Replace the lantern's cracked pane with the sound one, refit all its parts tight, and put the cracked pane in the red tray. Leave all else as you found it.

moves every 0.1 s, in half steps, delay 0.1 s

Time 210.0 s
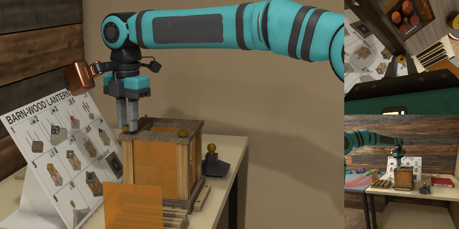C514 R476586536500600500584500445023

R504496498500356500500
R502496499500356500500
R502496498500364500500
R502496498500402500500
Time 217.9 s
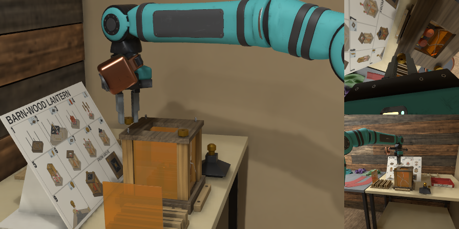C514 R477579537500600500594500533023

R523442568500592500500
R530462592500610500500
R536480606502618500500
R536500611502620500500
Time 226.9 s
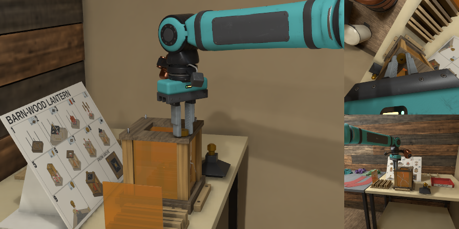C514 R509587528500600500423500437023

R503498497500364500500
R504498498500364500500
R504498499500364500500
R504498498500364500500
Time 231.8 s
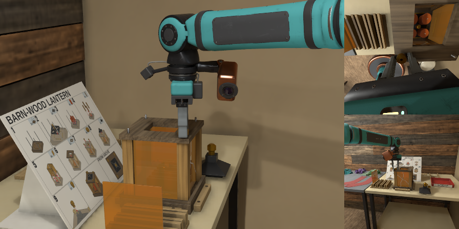C514 R509587527500600500520500598033

R501496498500484502500
R502496499500436500500
R502496500500398500500
R502496498500370500500
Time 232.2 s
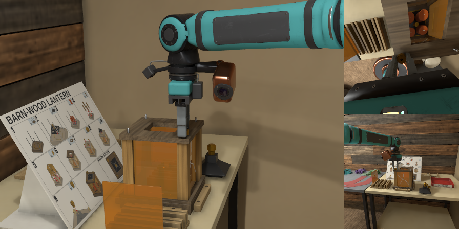C514 R509587527500600500515500599023

R502496498500360500500
R502496498500356500500
R501496498500356500500
R501496498500356500500
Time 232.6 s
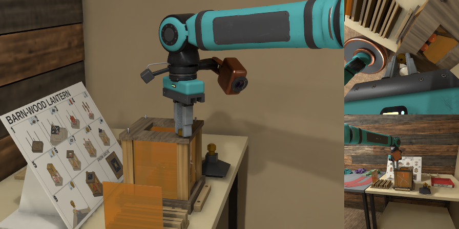C514 R509587528500600500442500581023

R501496499500356500500
R502496499502356499500
R501496497502356499500
R502496498502356500500
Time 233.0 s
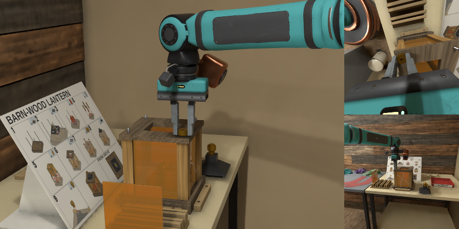C514 R509587528500600500401500512023

R502496498502356500500
R502496499500356500500
R504496497500356500500
R503496497500356500500
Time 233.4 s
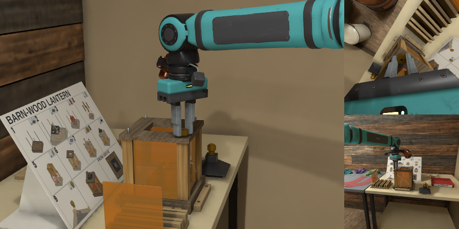C514 R509587528500600500431500427023

R503496498502356499500
R504496498502356499500
R504496499502358500500
R502496498500358500500
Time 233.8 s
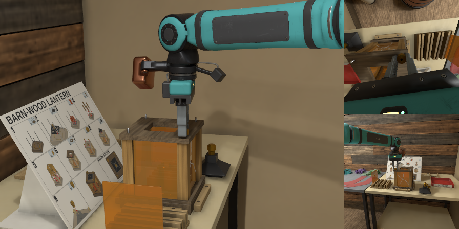C514 R509587527500600500497500400023

R502496498500356500500
R503496499500356500500
R503496499500356500500
R503496500500356500500
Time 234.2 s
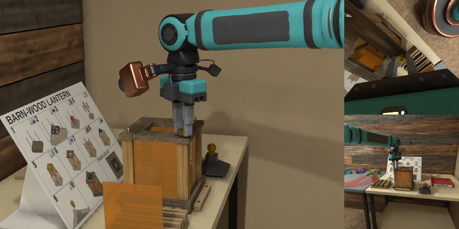C514 R509587527500600500578500438023

R502496499500356500500
R502496499500356500500
R502496500500364500500
R502496500500402500500
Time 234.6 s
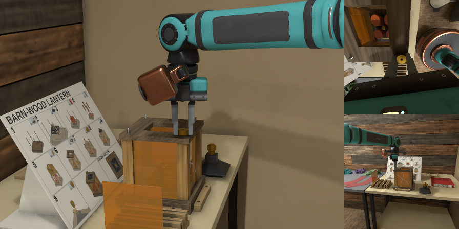C514 R509587527500600500600500505023

hold
hold
R503496499500496500500
hold
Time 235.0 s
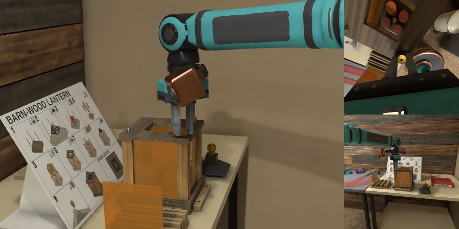C514 R509587527500600500588500547023

hold
hold
R503496499502508501510
R503496499502522501500
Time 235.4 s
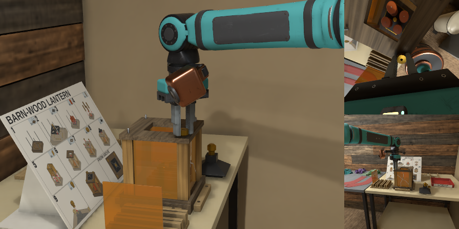C514 R509587527500600500588500547031

R501496498500560500500
R501498498500598500500
R501498498500626500500
R500498498500638500500
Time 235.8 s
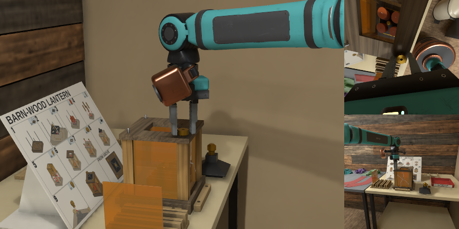C514 R509587528500600500599500513033

R502498498500642502500
R502498498500644502500
R502498499501644502500
R502498499501644502500
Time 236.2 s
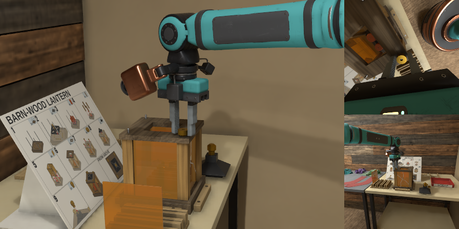C514 R509587527500600500570500429033

R501498499501642501500
R501498498500642500500
R501496496500642500500
R500498498500642500500
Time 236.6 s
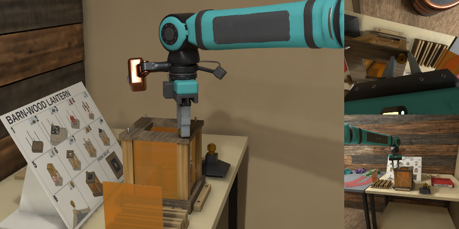C514 R509587528500600500496500400033

R502498498502642500500
R501498498502644501500
R501498497501644502500
R502498499500644500500
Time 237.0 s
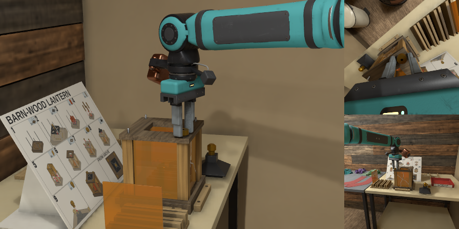C514 R509587527500600500431500428033

R501498498500642500500
R501498498500642500500
R501496498500642500500
R502496498500642500500
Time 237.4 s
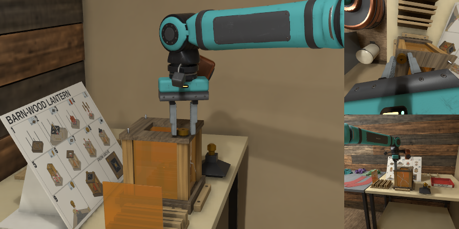C514 R509587527499600500400499502033

R502498498500642500500
R501498497500642500500
R501498497500644500500
R501498499499644501500
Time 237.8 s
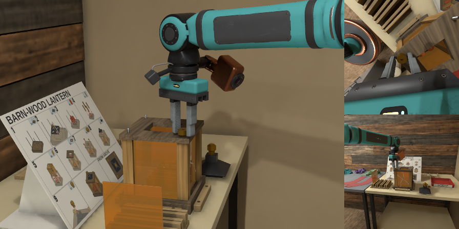C514 R509587527500600501441499581033

R501498498497644500500
R503498499497636501500
R500498498498606500500
R502498500500566500480
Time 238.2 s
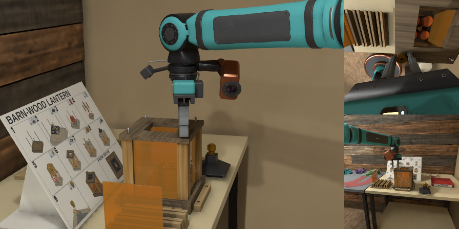C514 R509587527500600500508500600033

R502498498500522500500
R501496498500484500500
R501496498500436500500
R501496498500396500500
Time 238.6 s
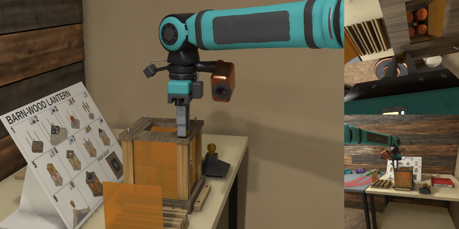C514 R509587527500600500515500599023

R502496498500370500500
R502496498500360500500
R502496498500358500500
R501496498500356500500
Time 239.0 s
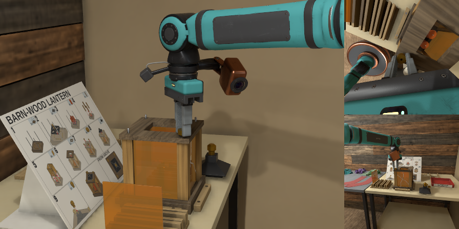C514 R509587528500600500451500587023

R501496498501356498500
R501496499501356499500
R502496499502356499500
R501496497502356499500
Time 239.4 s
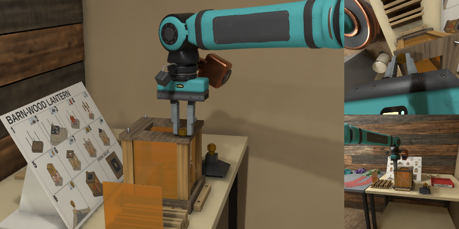C514 R509587528500600500403500523023

R502496498502356500500
R502496498502356500500
R502496499500356500500
R504496497500356500500
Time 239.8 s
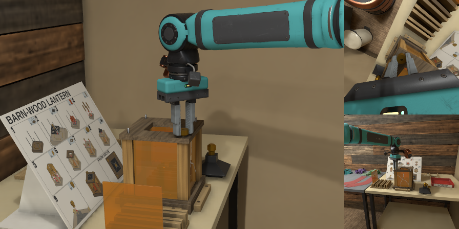C514 R509587528500600500418500443023

R503496497500356500500
R503496498500356500500
R504496498502356499500
R501496498502356500500
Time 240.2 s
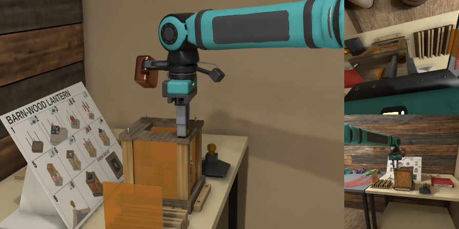C514 R509587527500600500486500401023

R502496498502356500500
R502496498500356500500
R503496499500356500500
R503496499500358500500
